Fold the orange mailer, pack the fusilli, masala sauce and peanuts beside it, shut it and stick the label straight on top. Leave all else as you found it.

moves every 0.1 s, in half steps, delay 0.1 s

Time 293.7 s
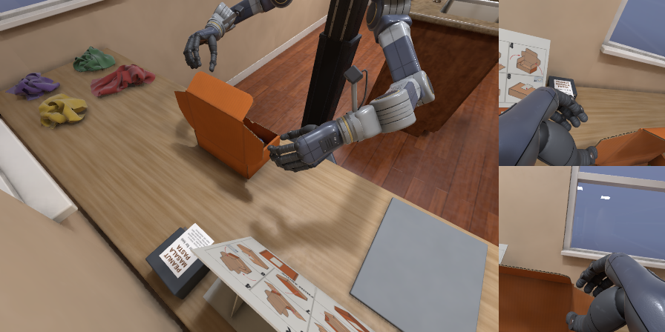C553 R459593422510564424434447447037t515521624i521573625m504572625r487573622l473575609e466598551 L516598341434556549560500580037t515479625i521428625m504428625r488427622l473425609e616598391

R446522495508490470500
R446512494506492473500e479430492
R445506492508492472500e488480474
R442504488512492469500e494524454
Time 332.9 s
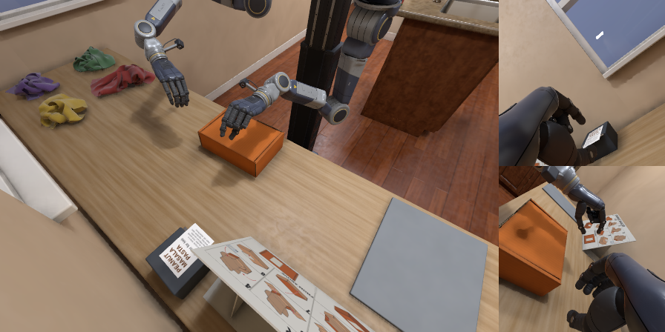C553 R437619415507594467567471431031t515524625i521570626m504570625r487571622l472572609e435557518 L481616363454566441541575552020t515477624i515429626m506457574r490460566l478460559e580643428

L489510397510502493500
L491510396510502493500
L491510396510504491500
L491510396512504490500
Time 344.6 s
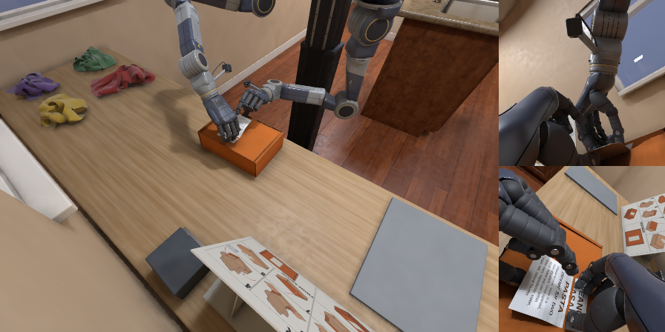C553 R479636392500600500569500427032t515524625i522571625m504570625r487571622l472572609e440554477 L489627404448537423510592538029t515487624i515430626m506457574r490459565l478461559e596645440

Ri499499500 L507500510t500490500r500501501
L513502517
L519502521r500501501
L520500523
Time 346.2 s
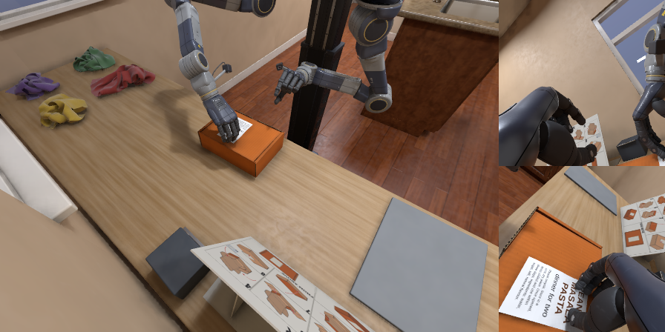C553 R479636392500600500569500427029t515526624i521569625m504570625r487571622l472572609e440554477 L521613409447537424510592538019t515477624i515430626m506457574r490460566l479461559e625637439

Rt500495501m500502501
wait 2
Rt500495501i501502501
L501500502
hold
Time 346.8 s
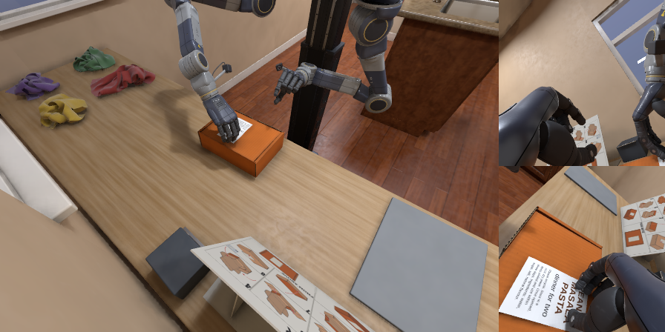C553 R479636392500600500569500427030t515525624i521570625m504570625r487571622l472572609e440554477 L521612409447537423510592537019t515477624i515430626m506457574r490460566l479461559e625637439

Rm500502501
Ri500502500
hold
Rt499495500
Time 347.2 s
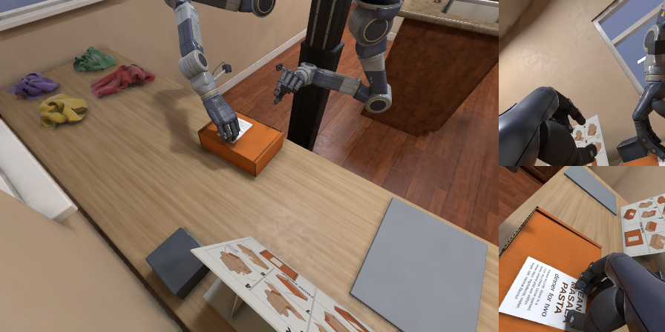C553 R479636392500600500569500427031t515524624i521570625m504570625r487571622l472572609e440554477 L521613409447537423510592537019t515477624i515430626m506457574r490460566l479461559e625637439

hold
Re495516504
Rt499497501e490530509
Rt499499501e488542510
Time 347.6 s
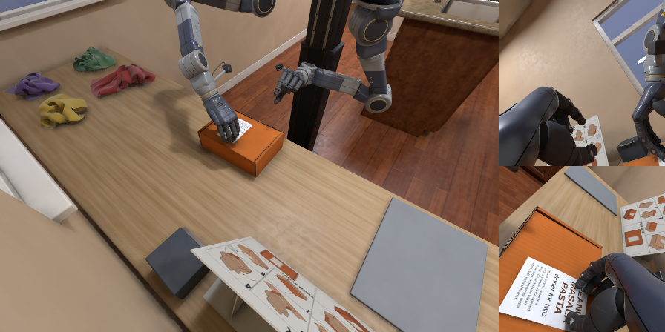C553 R479636392500600499569500427034t515521624i521570625m504570625r487571622l472572609e439556478 L521613409447537423510592537019t515477624i515430626m506457574r490460566l479461559e625637439

Rm500502502e488546514
R499506504i499500500e491540511
R499500504t499500500i500499500e494526508
R500494513e495504512
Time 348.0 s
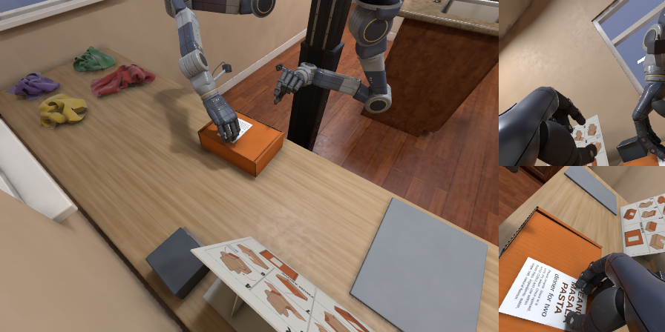C553 R479636392500600500569500427034t515522625i521571625m504570626r487571622l472572609e437563480 L521613409447537423510592537019t515477624i515430626m506457574r490460566l479461559e625637439

R497494539t500501500i500499500
R498498555t501502500m500499500
R499506538m500498499
R502512512 L501500504
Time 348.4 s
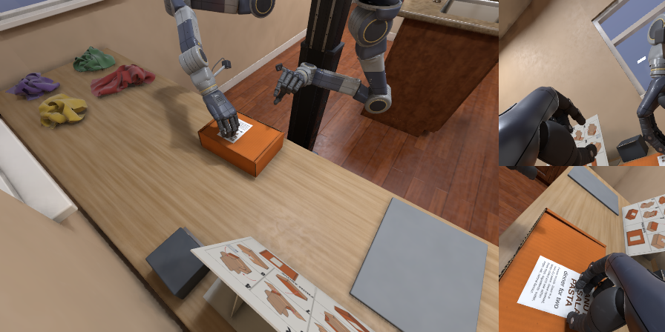C553 R478635400500600500569500427033t515523625i521570625m504571627r487571622l472572609e435562487 L520612409447537423510592537019t515477624i515430626m506457574r490460566l479461559e625637439

Rm500499499
R501504502
R501498502t500501499
R507492502
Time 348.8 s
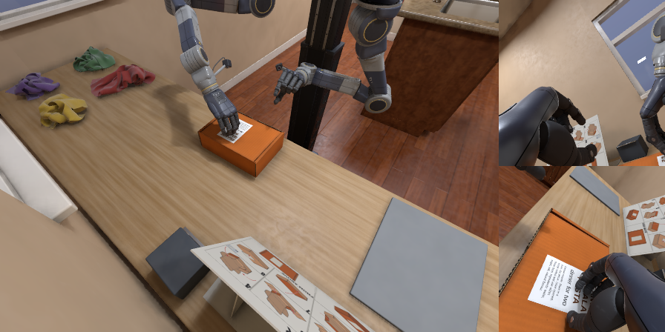C553 R479636400500600500569500427032t515523625i521570625m504570625r487571622l472572609e435562487 L520613409447537423510592537019t515477624i515430626m506457574r490460566l479461559e625637439

R530492501
R544498501
R530506501
R511510501
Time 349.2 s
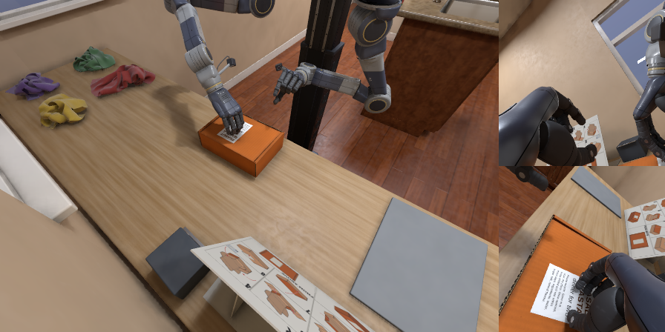C553 R484635400500600500569500427031t515524624i521570625m504570625r487571622l472572609e436559484 L520613409447537423510592537019t515477624i515430626m506457574r490460566l479461559e625637439

R502508501
R501502502
R501496502
R502492514
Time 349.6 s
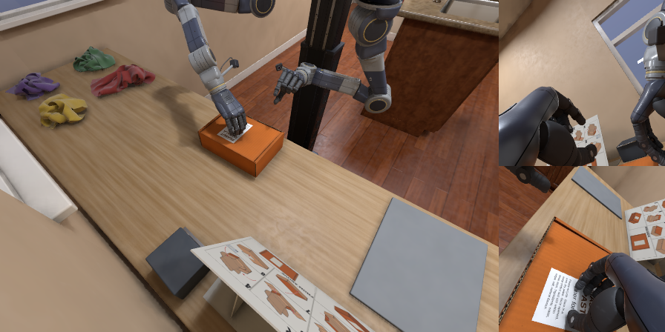C553 R485636400500600500569500427031t515524624i521570625m504569625r487571622l472572609e436560484 L520613409447537423510592537019t515477624i515430626m506457574r490460566l479461559e625637439

R507492550m500501500
R509498572
R509506550
R505510515
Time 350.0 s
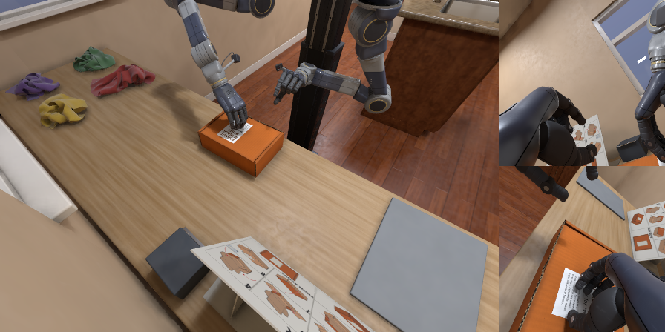C553 R486635410500600500569500427031t515524624i521570625m504570625r487571622l472572609e435556492 L520613409447537423510592537019t515477624i515430626m506457574r490460566l479461559e625637439

R500508500
R501502498
R500494500 L502500499
R506488498
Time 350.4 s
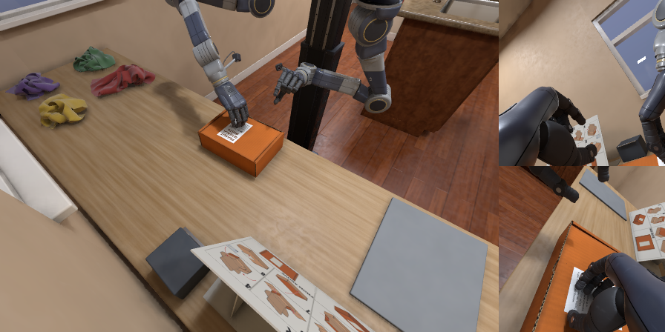C553 R486636410500600500569500427031t515524624i521569625m504570625r487571622l472572609e435556492 L520613409447537423510592537019t515477624i515430626m506457574r490460566l479461559e625637439

R522490489
R531498484
R522508489
R508512498
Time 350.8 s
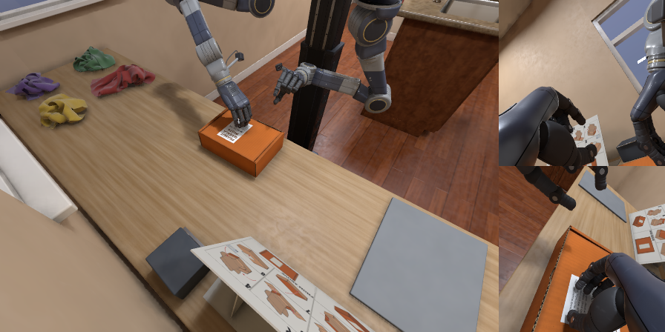C553 R490635408500600500569500427031t515524624i521570625m504570625r487571622l472572609e436554487 L520613409447537423510592537019t515477624i515430626m506457574r490460566l479461559e625637439

hold
R499496504
R501474504
R499450502m500499500e498488520
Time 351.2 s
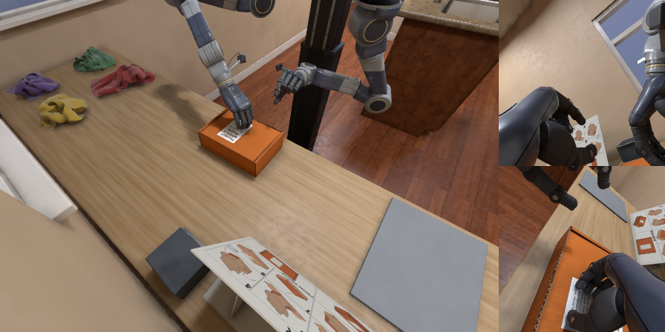C553 R491636408500600500569500427031t515524624i521570625m504571625r487571622l472572609e436553488 L520613409447537423510592537019t515477624i515430626m506457574r490460566l479461559e625637439

R484438509e493498533
R468438518
R450442528e489510560
R440448531e490522562
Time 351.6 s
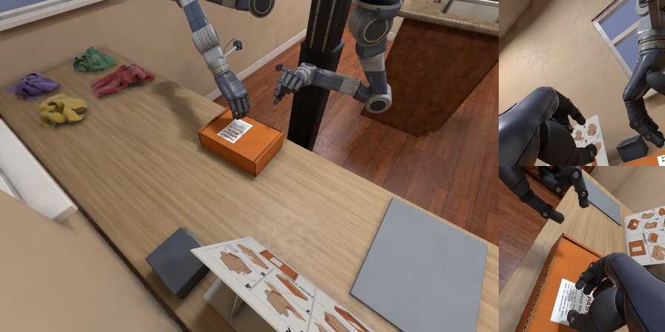C553 R485623410500600500569500427031t515524624i521570625m504570625r487571622l472572609e435553498 L520613409447537423510592537019t515477624i515430626m506457574r490460566l479461559e625637439

R446456527e493520552
R460468520e497512537
R482484510e498508515
hold
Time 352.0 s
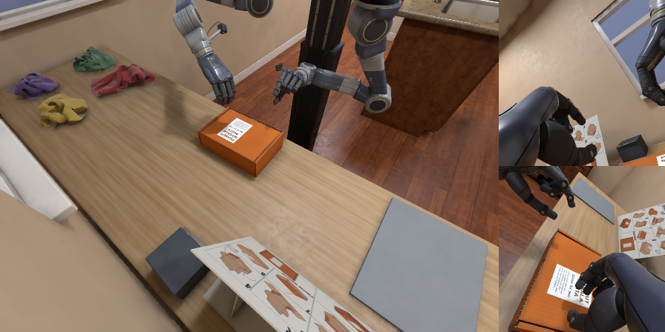C553 R475614416500600500569500427031t515524624i521570625m504570625r487571622l472572609e434556507 L520613409447537423510592537019t515477624i515430626m506457574r490460566l479461559e625637439

R502498499
hold
hold
R502500501
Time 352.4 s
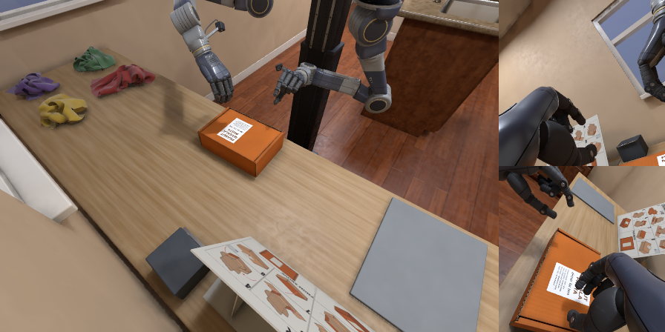C553 R475614416500600500569500427031t515524624i521570625m504570625r487571622l472572609e434556507 L520613409447537423510592537019t515477624i515430626m506457574r490460566l479461559e625637439

hold
hold
hold
hold
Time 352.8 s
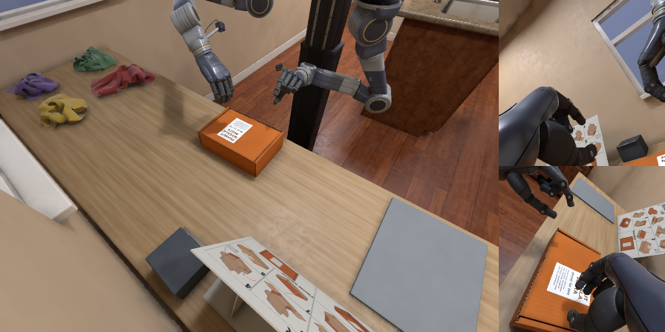C553 R475614416500600500569500427031t515524624i521570625m504570625r487571622l472572609e434556506 L520613409447537423510592537019t515477624i515430626m506457574r490460566l479461559e625637439

hold
hold
hold
hold
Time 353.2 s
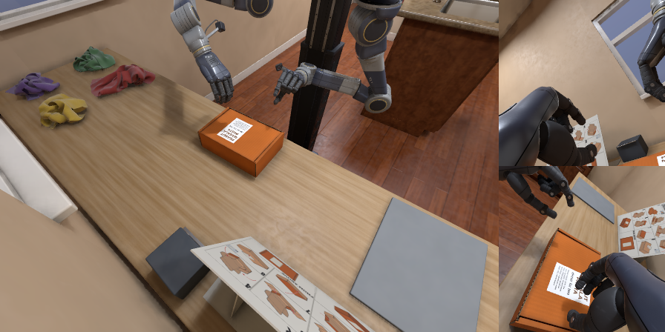C553 R475614416500600500569500427031t515524624i521570625m504570625r487571622l472572609e434556506 L520613409447537423510592537019t515477624i515430626m506457574r490460566l479461559e625637439

done
